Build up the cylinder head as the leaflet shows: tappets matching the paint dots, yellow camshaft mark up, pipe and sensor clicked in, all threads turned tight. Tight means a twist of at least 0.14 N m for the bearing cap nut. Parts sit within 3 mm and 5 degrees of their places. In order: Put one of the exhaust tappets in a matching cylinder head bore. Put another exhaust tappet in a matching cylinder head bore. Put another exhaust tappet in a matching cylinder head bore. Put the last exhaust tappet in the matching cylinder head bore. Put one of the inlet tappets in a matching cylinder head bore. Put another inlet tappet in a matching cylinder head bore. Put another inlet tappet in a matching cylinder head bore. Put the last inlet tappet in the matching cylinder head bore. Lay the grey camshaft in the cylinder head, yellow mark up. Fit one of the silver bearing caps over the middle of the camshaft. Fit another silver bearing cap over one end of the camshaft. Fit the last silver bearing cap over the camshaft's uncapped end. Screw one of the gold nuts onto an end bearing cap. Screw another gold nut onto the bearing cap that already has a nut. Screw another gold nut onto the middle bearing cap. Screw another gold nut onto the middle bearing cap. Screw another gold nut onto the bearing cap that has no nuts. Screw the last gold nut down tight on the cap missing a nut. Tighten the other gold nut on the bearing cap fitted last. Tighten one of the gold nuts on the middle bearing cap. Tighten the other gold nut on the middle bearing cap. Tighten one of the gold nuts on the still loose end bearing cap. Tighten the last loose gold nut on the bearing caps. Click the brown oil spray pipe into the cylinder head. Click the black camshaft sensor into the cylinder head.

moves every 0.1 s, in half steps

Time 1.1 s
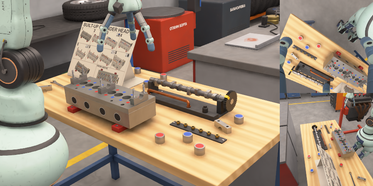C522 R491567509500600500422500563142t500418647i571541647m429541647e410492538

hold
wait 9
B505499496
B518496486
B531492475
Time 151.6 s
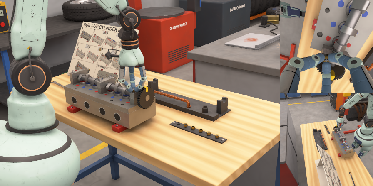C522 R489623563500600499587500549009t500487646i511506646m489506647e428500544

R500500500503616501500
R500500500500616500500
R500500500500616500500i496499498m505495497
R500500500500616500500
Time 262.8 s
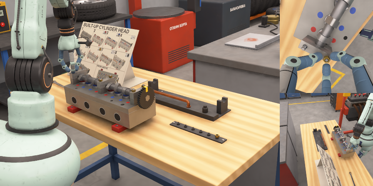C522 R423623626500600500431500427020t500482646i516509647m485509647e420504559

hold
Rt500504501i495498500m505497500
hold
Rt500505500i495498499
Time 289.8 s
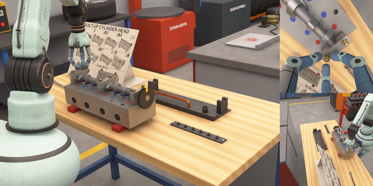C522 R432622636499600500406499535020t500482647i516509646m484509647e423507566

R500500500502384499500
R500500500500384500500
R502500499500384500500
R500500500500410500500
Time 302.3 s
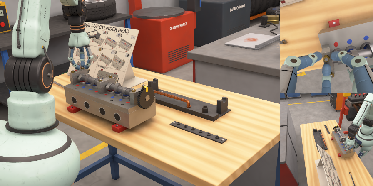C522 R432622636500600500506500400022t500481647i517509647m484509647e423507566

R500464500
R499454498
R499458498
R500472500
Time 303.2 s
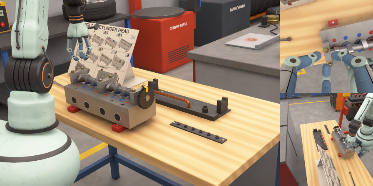C522 R432612636500600500507500400029t500477648i520511648m481511648e422504561

Rt500454504i540523504m460523504
Rt500452499i546527498m454526498
Rt500462494i534520494m466520494
hold
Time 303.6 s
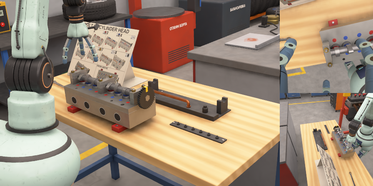C522 R432612636500600500507500400139t500422649i567539649m433538649e422504561

hold
hold
R500476500500496500500t500504499i498499499m502499499
R500456500500486500500t500513500i490494500m510494500
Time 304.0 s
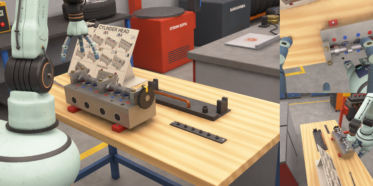C522 R432609636500600500509500400142t500421647i568540647m432540647e422504560

R499466498500452500500i490494500
R500488500500416500500t500510500i490494500m509495500
R499502503500394500500t500506499i491494499m509495499
R500508500500386500500t500505499i490494499m509495499
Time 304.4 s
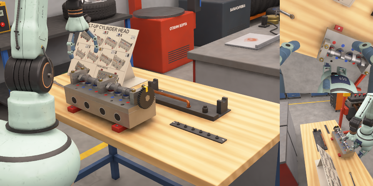C522 R432606636500600500568500427112t500434647i555531646m445532647e421503558

R500510500500386500500t500505500i490494500m509494500
R500508500500386500500t500507500i489494500m510494500
R500508500502386499500t500508500i489494500m510494500
R500508500502386499500t500509500i489494498m510494500
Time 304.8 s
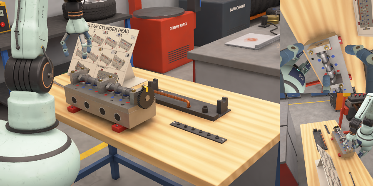C522 R432608636500600500600500506087t500443646i542524646m457525647e422504559

R500508500500388500500t500509500i489494493m510494495
R500510500500386500500t500508500i488493487m510494491
R500510500500384500500t500508500i490494489m512493487
R500508500500384500500t500512494i491494493m510494490
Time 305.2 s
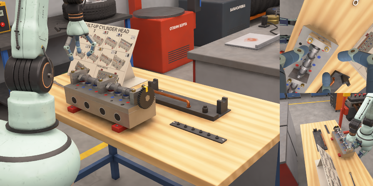C522 R432610636500600500559500581058t500454646i527516634m471516636e422504560

R500508500500386500500t500512491i491495498m510495495
R500508500502386499500t500512488i489494499m509495498
R500508500502384499500t500512492i495498500m509495500
R500508500499384498500t500509495i496497500m504497500
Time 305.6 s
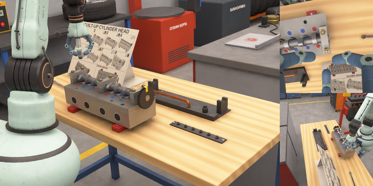C522 R432612636500600500477500597031t500471634i518510633m482511633e422504561

R500508500499384498500t500507498m504498500
R500508500500384500500t500505499i498499500
R500510500500386500500t500504500
R500510500500386500500
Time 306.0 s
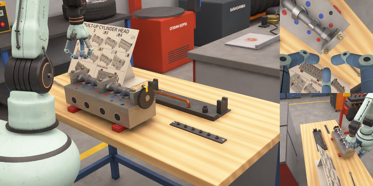C522 R432614636500600500410500543024t500477633i516509633m484509633e422505562

R500508500500384500500t500503499i497498498m503498498
R500508500502386499500t500505500i500499500m500499500
R500508500502392499500t500502499i498499499m502499499
R500506500499402498500t500502501i501501501m499501501
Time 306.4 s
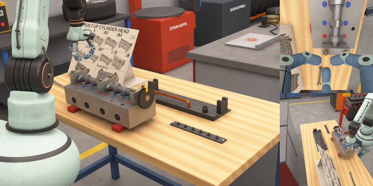C522 R432616635500600500408500461019t500481632i514508632m486508632e422505563

R501504502499426498500
R501504502502450499500
R500502500502472499500t500501500
hold
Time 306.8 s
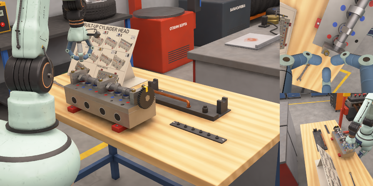C522 R432616636500600500425500434020t500482633i515509633m485509632e422505563

hold
hold
R501524497499502503500
R501546497
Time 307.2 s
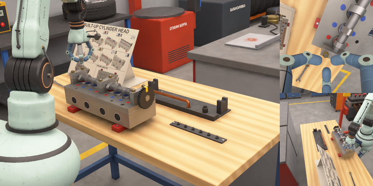C522 R432620635499600500425499434019t500482633i515509633m485509633e423506564

R500548500
R501538502
R500522500
hold
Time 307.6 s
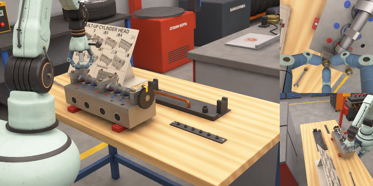C522 R432627636499600500425499434019t500482633i515509633m485509633e423508569

hold
hold
R500498500500484500500t500505500i496497500m504497500
R500496500500470500500
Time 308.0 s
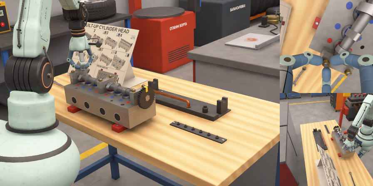C522 R432626635499600500430499428015t500485633i514508633m487508633e423508569

R500496500500478500500t500505500i495497500m504497500
Rt500502500i495498500m504498500
Rt500499500i495498500m502499500
R498500501500508500500t500502498i498499498m503499498
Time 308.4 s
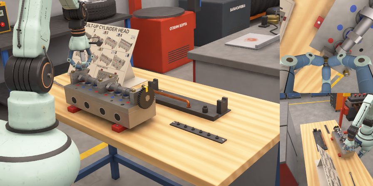C522 R432626635499600500434499425009t500486633i510506634m489506633e423508568

R498502501500548500500t500506496i494497495m506496495
R500502500500588500500t500508495i491495492m509495493
R500502500498608501500t500505497i494497495m505496496
R500500500498610501500m506496496
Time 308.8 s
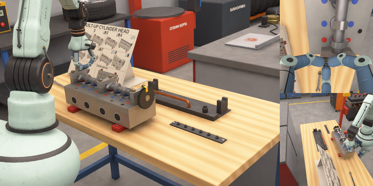C522 R432626636499600500402499481008t500488632i510506632m490506632e423508568

R500500500499612498500t500505497i494496495m507496495
R500502500499610498500t500506497i493495495
R500502500498612501500t500506496i492495494m508495494
R500502500499612503500t500507496m509495494
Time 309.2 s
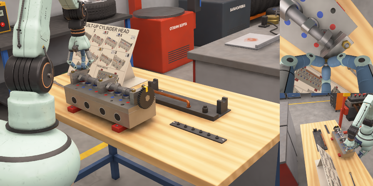C522 R432626636499600499421500561007t500488632i510506632m490506632e423508568

R500502500500610500500i491494493m510494493
R499500498500608500500
R499500498500610500500
R499502498498612501500
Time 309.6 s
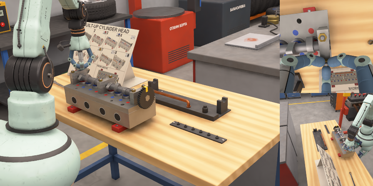C522 R432626636500600500493500600007t500488632i510506632m490506632e423508568

R499502498498610501500
R499502498500610500500
R499502498500610500500
R499500498500610500500
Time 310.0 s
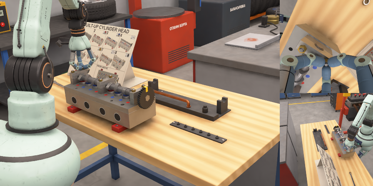C522 R432626636500600500569500572007t500488632i510506632m490506632e423508568

R499500498498612501500
R499502498500612500500
R499502498500612500500
R499500498500610500500
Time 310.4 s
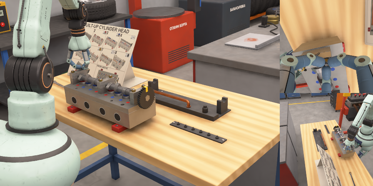C522 R432626636500600500600500495007t500488632i510506632m490506632e423508568

R499500498498612501500
R499502498498610501500
R497502499500610500500
R497500499500612500500
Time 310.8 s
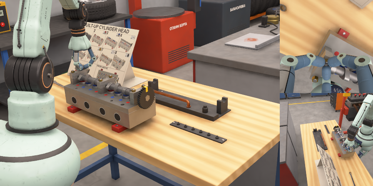C522 R432626636499600500563500423007t500488632i510506632m490506632e423508568

R497500499500610500500
R497500499500604500500
R497500499500564500500
R500500500498520501500
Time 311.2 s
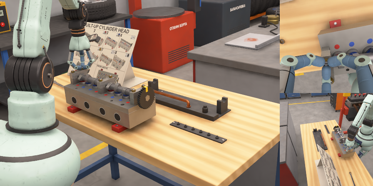C522 R432626635499600500508500400007t500488633i510506632m490506632e423508568

hold
R498500501500500500500
Ri490493492m510494492
hold
Rt500505497i493495494m508495494
Rt500502499i497498498m503498498
Rt500499500i501501500m499501500
Rt500496500i503502500m497502500
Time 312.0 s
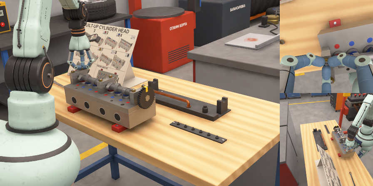C522 R432626636499600500508500400008t500488632i511506633m490506632e423508568

R500502500t500495500i504502500m495503500
Rm496502500
Ri502501500
hold
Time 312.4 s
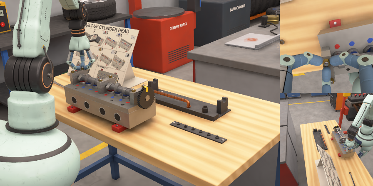C522 R432626636499600500508500400017t500483632i514508633m486508632e423508568

R500500500500492500500i501501500
R500502500500452500500
R500502500500408500500
R500502500502388499500
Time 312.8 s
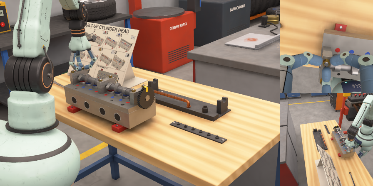C522 R432627636499600499553500415018t500483632i515509633m485508632e423508569

R500500500502384499500
R500500500500386500500
R500500500500386500500
R500500500500384500500
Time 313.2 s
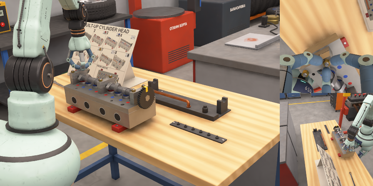C522 R432627636500600500599500486018t500483632i515509633m485508632e423508569

R500500500500386500500
R500500500500384500500
R500500500501386502500
R500500500501384502500
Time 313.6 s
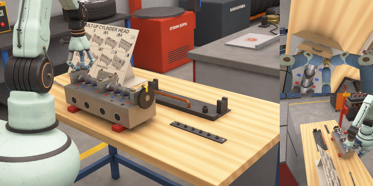C522 R431627636499600499574501567018t500483632i515509633m485508632e423508569

R500500500502386499500
R500500500502384499500
R500500500500386500500
R500500500500386500500
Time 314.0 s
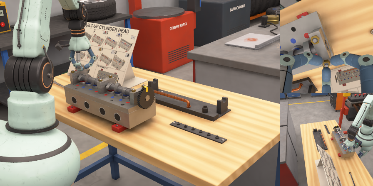C522 R432627636499600500495500600018t500483632i515509633m485508632e423508569

R500500500500384500500
R500500500500386500500
R500500500500384500500
R500500500502384499500
